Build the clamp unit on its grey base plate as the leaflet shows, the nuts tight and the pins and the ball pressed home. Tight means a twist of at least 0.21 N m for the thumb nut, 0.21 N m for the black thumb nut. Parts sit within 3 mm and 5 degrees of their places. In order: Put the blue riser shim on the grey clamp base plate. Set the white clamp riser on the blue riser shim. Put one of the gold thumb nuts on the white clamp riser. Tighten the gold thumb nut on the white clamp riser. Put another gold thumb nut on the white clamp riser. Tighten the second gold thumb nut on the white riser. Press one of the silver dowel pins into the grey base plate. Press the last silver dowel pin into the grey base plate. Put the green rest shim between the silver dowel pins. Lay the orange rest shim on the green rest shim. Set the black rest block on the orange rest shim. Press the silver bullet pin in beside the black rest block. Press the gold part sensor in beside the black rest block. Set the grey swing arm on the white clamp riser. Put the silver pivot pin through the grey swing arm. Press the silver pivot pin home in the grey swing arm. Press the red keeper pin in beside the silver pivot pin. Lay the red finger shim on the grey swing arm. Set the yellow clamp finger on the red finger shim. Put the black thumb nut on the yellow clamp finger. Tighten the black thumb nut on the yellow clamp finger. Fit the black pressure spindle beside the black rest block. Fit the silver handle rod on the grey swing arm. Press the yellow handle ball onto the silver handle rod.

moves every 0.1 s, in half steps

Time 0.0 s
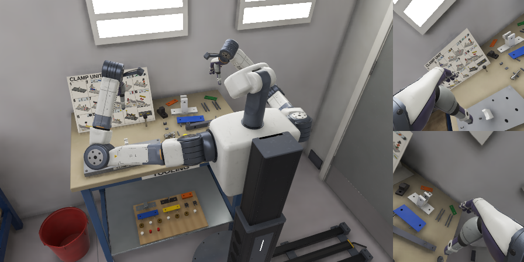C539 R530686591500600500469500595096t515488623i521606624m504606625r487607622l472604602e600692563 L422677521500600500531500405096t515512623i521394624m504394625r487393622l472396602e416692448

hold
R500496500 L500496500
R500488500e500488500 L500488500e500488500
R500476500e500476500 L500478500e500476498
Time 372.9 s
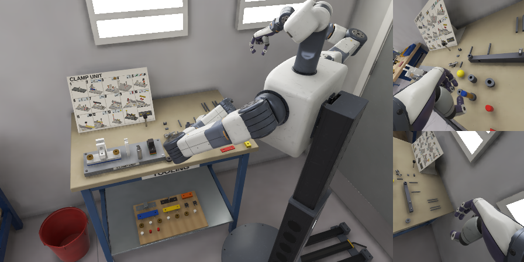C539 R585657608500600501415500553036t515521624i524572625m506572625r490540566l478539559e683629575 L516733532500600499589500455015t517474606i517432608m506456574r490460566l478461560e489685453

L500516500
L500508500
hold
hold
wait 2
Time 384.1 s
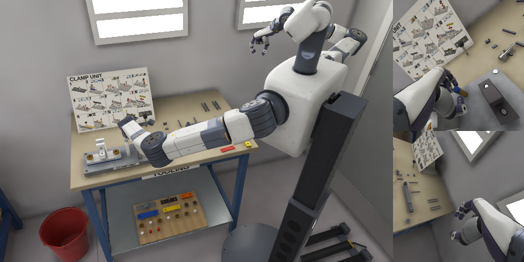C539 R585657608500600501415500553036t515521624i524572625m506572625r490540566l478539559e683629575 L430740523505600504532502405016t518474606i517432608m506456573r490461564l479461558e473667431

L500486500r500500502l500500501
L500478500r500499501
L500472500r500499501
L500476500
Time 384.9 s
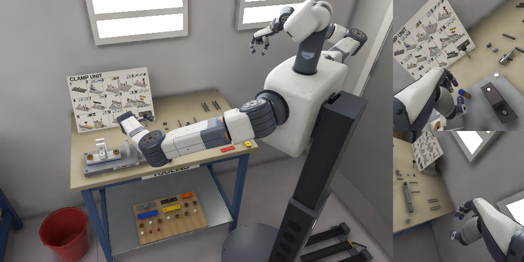C539 R585657608500600501415500553036t515521624i524572625m506572625r490540566l478539559e683629575 L430734523505600504532502405015t518474606i517432608m506457574r490460566l479461559e472664429

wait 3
Lt500503505i499495507m500500506r500500502
Lt500515515i500482516m499495525r499500518l501503508
Lt501527517i503470515m498470544r498487542l500497531
Lt498530510i503471507m495448541r497452552l496470547
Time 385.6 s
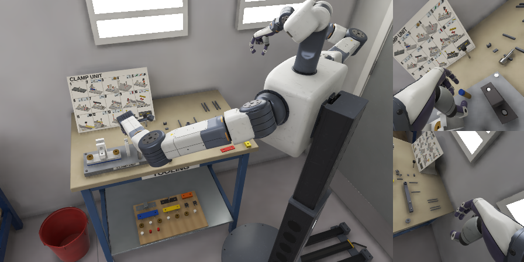C539 R585657608500600501415500553036t515521624i524572625m506572625r490540566l478539559e683629575 L430734523505600504532502405043t518489621i517412624m505450602r490460588l480464572e472664429

Lt498522502i504483500m498446523r496439536l492439534
Lt498511499m502467506r499449511l491441510
Lt499505499i502499500m502484500r501478499l497465494
Lr501490498l500487495
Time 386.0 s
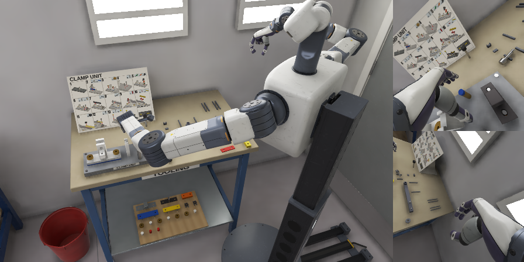C539 R585657608500600501415500553036t515521624i524572625m506572625r490540566l478539559e683629575 L430734523505600504531502405096t516511623i521397625m504396626r487397623l471400604e472664429

hold
L500496500t500487501i500509501m500509500r500506499l501511505
L500482500t500483501i500512501m500512500r500511499l501508504
L509468505t500485501i500513500m500512500r500510499l500507503
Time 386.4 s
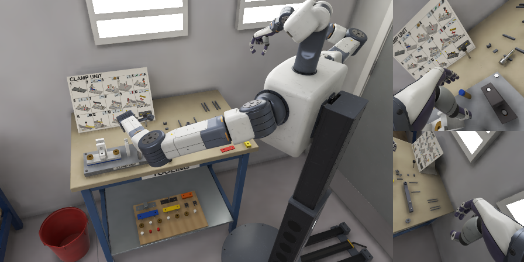C539 R585657608500600501415500553036t515521624i524572625m506572625r490540566l478539559e683629575 L430733523505600504531502405083t516501624i521404626m504402625r487401622l472404607e472663428

L534454520t499487500i500510500m500512500r500511500l500509503
L561452533498500500500t499486500i500512500m500512500r500513500l500519503
L585462548t500487500i500512500m500512500r500512500
L596478555498500502500t500490500i500511500m500512500r500512500l500511500
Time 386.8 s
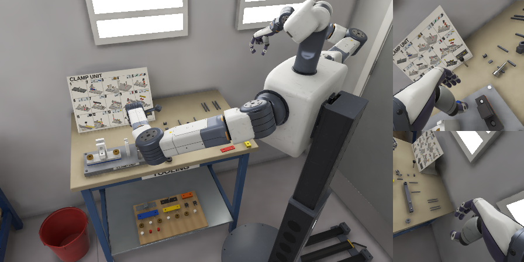C539 R585657608500600501415500553036t515521624i524572625m506572625r490540566l478539559e683629575 L441724529505600504532502405052t515484624i521419626m504417625r487416621l472421610e470660427

L602492560t500498500i500505500m500511500r500511500l500503499
L602496560498500502500t500499500i500505500m500505500r500505500l500501500
L602502558i500502500m500500499r500504500
L602502558t501490498i500507499m500501499e510514551
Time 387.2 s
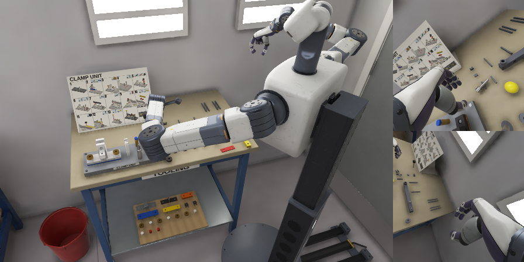C539 R585657608500600501415500553036t515521624i524572625m506572625r490540566l478539559e683629575 L462723541504600502532501405040t515481625i521426626m504425625r487425622l472424609e471662435

L602500558498500502500t500499500i500502500m500501500e512512558
L600498558t501491498i500505499m500504500
L604500560t500503501i500499501m500501501
L602502560498502502500i500498500
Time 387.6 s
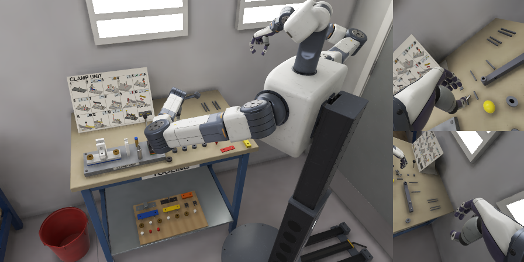C539 R585657608500600501415500553036t515521624i524572625m506572625r490540566l478539559e683629575 L480723551503600501532500405030t516474623i521430625m504428625r487427622l472425610e475666447

L602502558
L602502558498500502500i500499500e536514576
L600504558e540510577
L596508555500500502500
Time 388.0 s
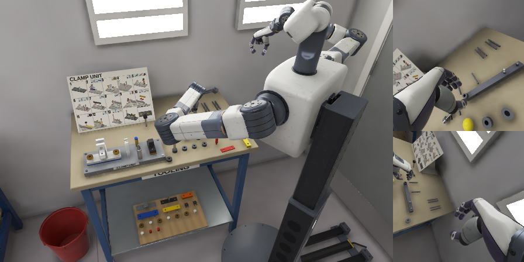C539 R585657608500600501415500553036t515521624i524572625m506572625r490540566l478539559e683629575 L503723565502600500531499405036t515478625i521427625m504427626r487427622l472425610e482669463

L587522548
L572532540500500502500
L547540527
L524542515
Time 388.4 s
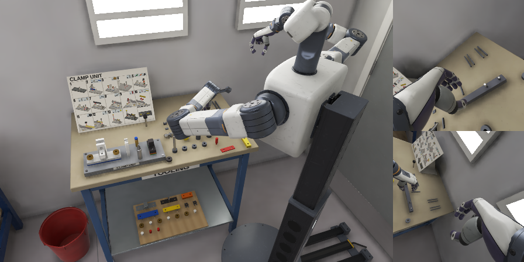C539 R585657608500600501415500553036t515521624i524572625m506572625r490540566l478539559e683629575 L518729573501600499531499405036t515478625i521428626m504427626r487427622l472425610e492673474

L508534505500500500500
L502522500
hold
L500502500
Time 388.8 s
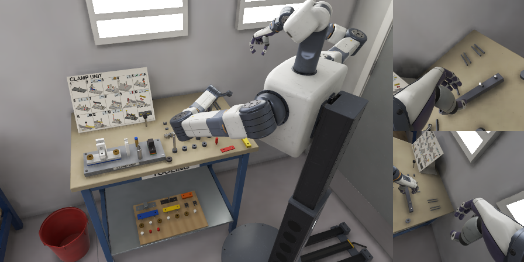C539 R585657608500600501415500553036t515521624i524572625m506572625r490540566l478539559e683629575 L519734574501600499531499405036t515478625i521428626m504427626r487427622l472425610e494676474

hold
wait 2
L500512500
L500526500
L500540500500498500500e510510501
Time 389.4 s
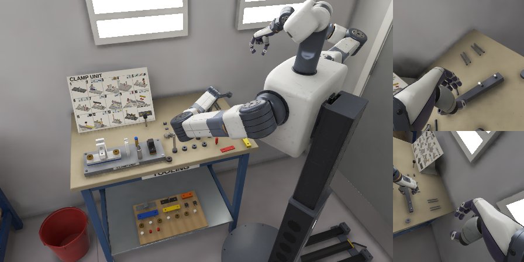C539 R585657608500600501415500553036t515521624i524572625m506572625r490540566l478539559e683629575 L519737574501600499531499405036t515478625i521428626m504427626r487427622l472425610e495677474

L502546500
L502550500
L500546500
L498532500
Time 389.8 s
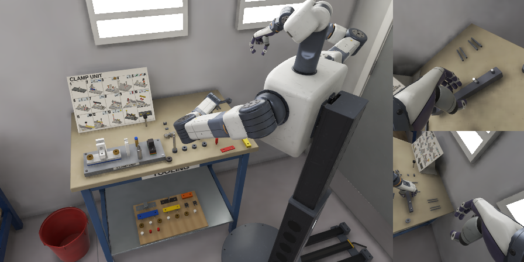C539 R585657608500600501415500553036t515521624i524572625m506572625r490540566l478539559e683629575 L519746574501600499532499405036t515478625i521428626m504427626r487427622l472425610e498680475

L500522500
hold
hold
L500500500
hold
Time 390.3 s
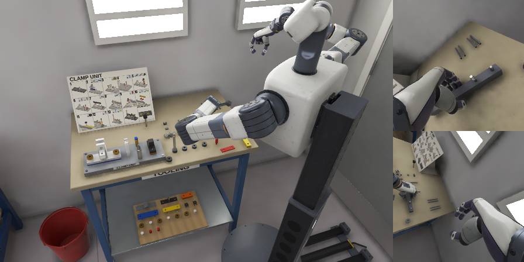C539 R585657608500600501415500553036t515521624i524572625m506572625r490540566l478539559e683629575 L519749574501600499532499405036t515478625i521428626m504427626r487427622l472425610e499681475

hold
Lt500494500i500506500m500506500r500505500l500504500
hold
Li500506500m500506500r500505500l500504500
Lt500495500i500506500m500506500r500505500l500505500
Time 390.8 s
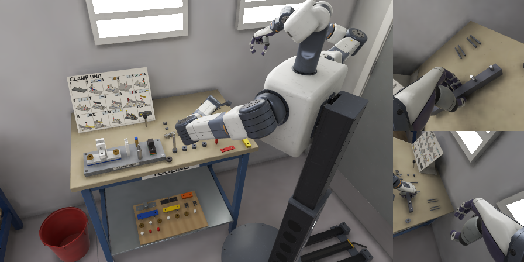C539 R585657608500600501415500553036t515521624i524572625m506572625r490540566l478539559e683629575 L519749574501600499532499405024t515472625i521434626m504434626r487433622l472429610e499681475

Lt500495500i500506500m500506500r500505500l500505500
Li500506500m500506500r500505500l501506500
Lt500501500i500506500m500506500r500505500l501506500
Lt500491497i500505498m500503498r500508500l500509500
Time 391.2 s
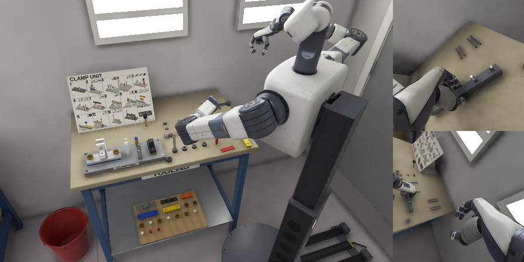C539 R585657608500600501415500553036t515521624i524572625m506572625r490540566l478539559e683629575 L519749574501600500532499405017t515472625i521439626m504439627r487439622l473437610e499681475

Lt502474491i499512495m500506497r500506500
Lt505460481i499519491m500509495r501505498
L500498498t505457478i499521491m500511495r501508497l501504499
L500496500l502505499
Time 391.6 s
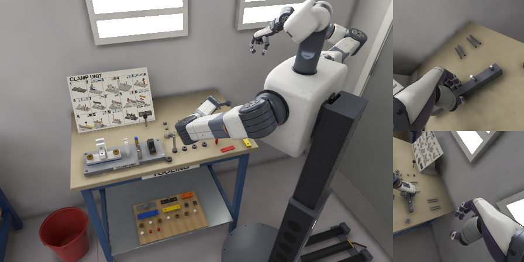C539 R585657608500600501415500553036t515521624i524572625m506572625r490540566l478539559e683629575 L519749574500600499532499405014t516469624i524441625m504440625r487440622l472441610e499681475

L502490500i497522490r501507497
L502482500r501507497
L502474500t504460480i493520491l500503499
L500466502t503461482i491518492m501508497r500505498
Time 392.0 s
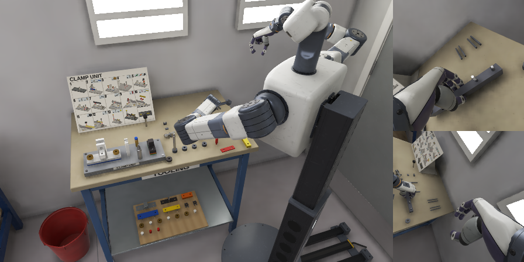C539 R585657609500600501415500553036t515521624i524572625m506572625r490540566l478539559e683629575 L519747574501600499532499405014t517470625i525440625m503441625r488442622l473443610e498681474

L500468500t502464484i492517493m501507497r500504498
L500468500t502467485
L500476500t501469487r500502499
Lt501471487i500520492r500501500
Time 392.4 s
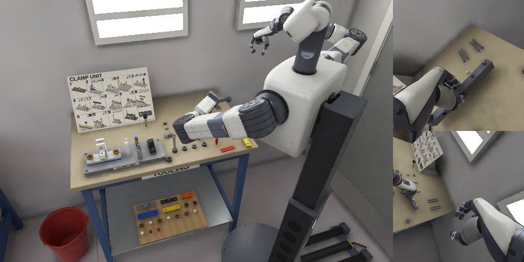C539 R585657609500600501415500553036t515521624i524572625m506572625r490540566l478539559e683629575 L519743574501600499532499405014t517468624i519438626m504441625r487443621l473444609e497679474

Lt500471488m501507497
Lt500472488i501519493
hold
hold
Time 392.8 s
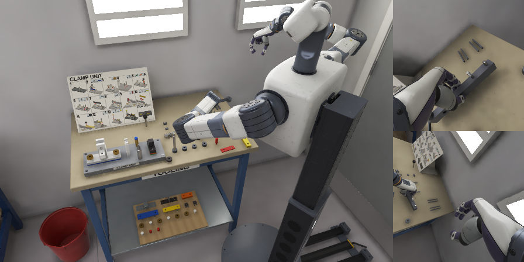C539 R585657609500600501415500553036t515521624i524572625m506572625r490540566l478539559e683629575 L519743574501600499532499405014t516468624i521438626m504440626r487442622l473444609e497679474

L498480498
L491466493e482484496
L472452483502502502500e466476482
L453444469t500472488i499520492r501503499e453472467
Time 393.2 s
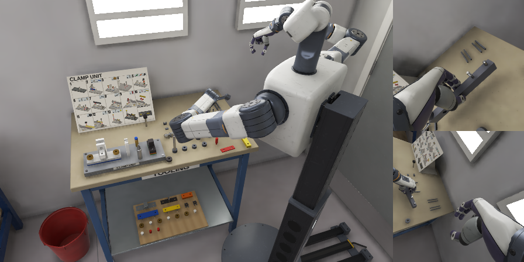C539 R585657609500600501415500553036t515521624i524572625m506572625r490540566l478539559e683629575 L516737572500600500531500405014t516468624i521438626m504440626r487442622l473444609e493677473

L434444456502504502500e445470452
L425450449500504500500e442468441
L418460444500506500500e445468433
L414462442502506500500e448466428
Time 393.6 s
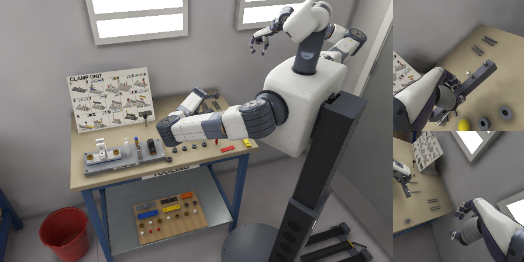C539 R585657609500600501415500553036t515521624i524572625m506572625r490540566l478539559e683629575 L500729562499600500528501404014t516468624i521438626m504440626r488441622l473444609e482671461

L410466442502506500500e454466426
L412468442502504500500e460466427
L410466442502504500500e466466430
L412466440502506500500e470464430
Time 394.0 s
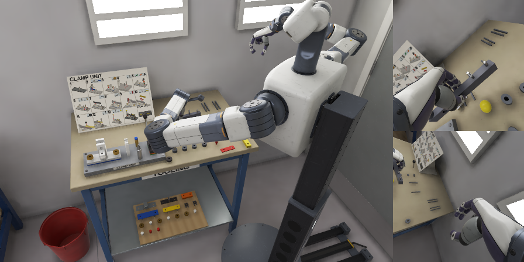C539 R585657609500600501415500553036t515521624i524572625m506572625r490540566l478539559e683629575 L481724550499600502525502403014t516468624i521438626m504440626r488441622l473444609e474665446

L410466440502506502500e474462431
L410466440502506502500e479464435
L410466440e483464440
L410466442502504500500e488470444
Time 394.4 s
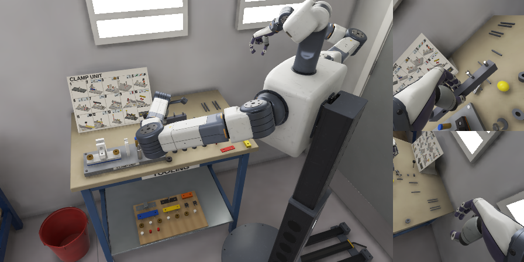C539 R585657609500600501415500553036t515521624i524572625m506572625r490540566l478539559e683629575 L465719539498600503522503402014t516468624i521438626m504440626r488441622l473444609e470658432

L412468442502506500500e492472449
L412466440502506502500e493474451
L410466440502504502500e495476457
L412466440502504502500e498482464
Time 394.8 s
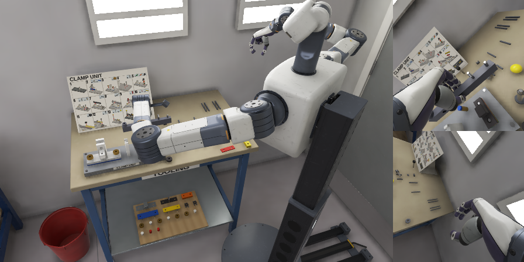C539 R585657608500600501415500553036t515521624i524572625m506572625r490540566l478539559e683630575 L444713526498600504518505402014t516468624i521438626m504440626r488441622l473444609e468653422

L412466440502506502500e499484470
L414468442e501488474
L414472442502506500500e500494486
L416474444502506500500e501496490
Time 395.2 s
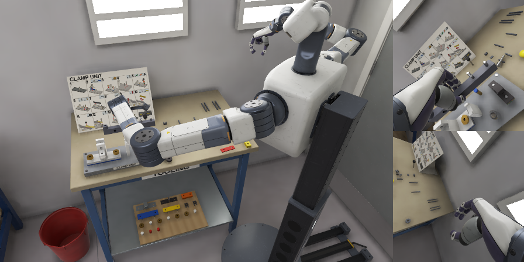C539 R585657608500600501415500553036t515521624i524572625m506572625r490540566l478539559e683629575 L426708514498600506514506401014t516468624i521438626m504440626r488441622l473444609e469651417

L423484447502504502500t499471488m500508496
L435496454500504502500
L451510466
L468520478500502502500
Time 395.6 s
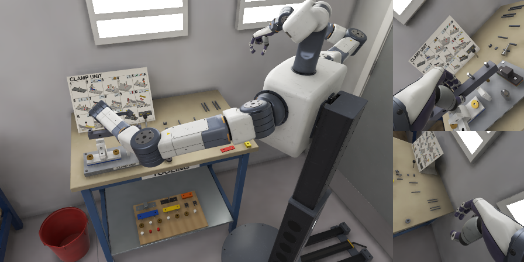C539 R585657608500600501415500553036t515521624i524572625m506572625r490540566l478539559e683629575 L413710505498600506511507401014t515469625i521439626m504440626r488441622l473444609e469653418

L487520490
L498512498
hold
hold
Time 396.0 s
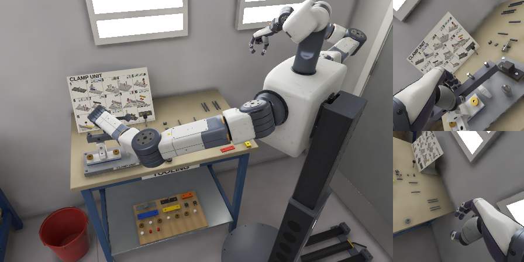C539 R585657608500600501415500553036t515521624i524572625m506572625r490540566l478539559e683629575 L412714505497600506511507401014t515469625i521439626m504440626r488441622l473444609e469655419

L502490498
hold
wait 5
L504488498
hold
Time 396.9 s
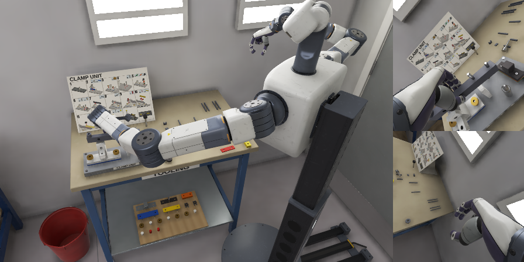C539 R585657608500600501415500553036t515521624i524572625m506572625r490540566l478539559e683629575 L412713504497600506511507401014t515469625i521439626m504440626r488441622l473444609e469655419

hold
Lt501471488r500504498
hold
hold
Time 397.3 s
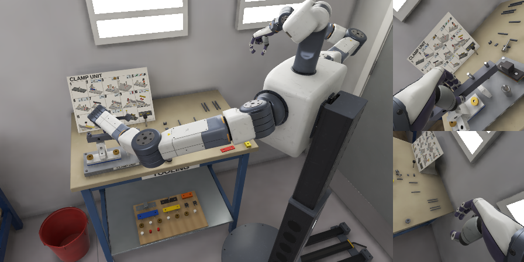C539 R585657608500600501415500553036t515521624i524572625m506572625r490540566l478539559e683629575 L412713504497600506511507401014t515469624i521439626m504440626r488441621l473444609e469654419

L504490500500498500500
L504490500500494502500
L504490500500488504500
L504490500500486504500
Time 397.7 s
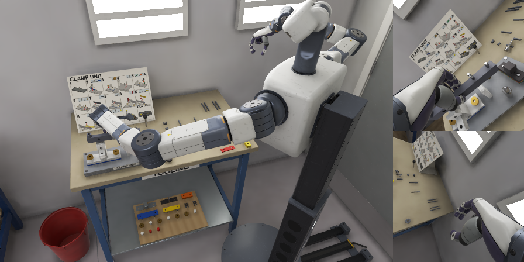C539 R585657608500600501415500553036t515521624i524572625m506572625r490540566l478539559e683629575 L412713505495600506516506402014t515469624i521439626m504440626r487441621l473444609e469654417

L504488502500490502500t502470487
L504488500500494502500
Le496490498
hold
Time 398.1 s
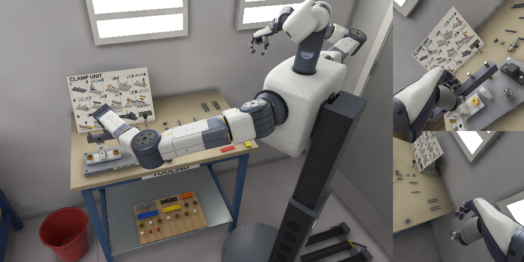C539 R585657608500600501415500553036t515521624i524572625m506572625r490540566l478539559e683629575 L412713505494600505520506402014t515469624i521439626m504440626r488442621l473444609e469653416

hold
hold
hold
L504494498512500503500
L504498496522500504500
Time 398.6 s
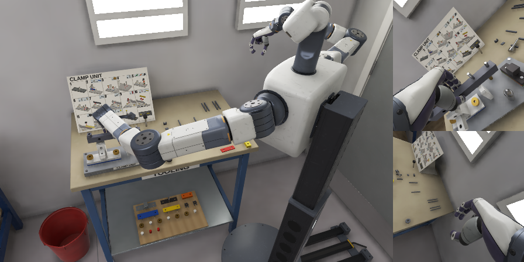C539 R585657609500600501415500553036t515521624i524572625m506572625r490540566l478539559e683629575 L412713505494599508520509402014t515469624i521439626m504440626r487442621l473444609e469653415

L503500490527500507500
L503496492527500509500
L503496494519500508500
L502496498
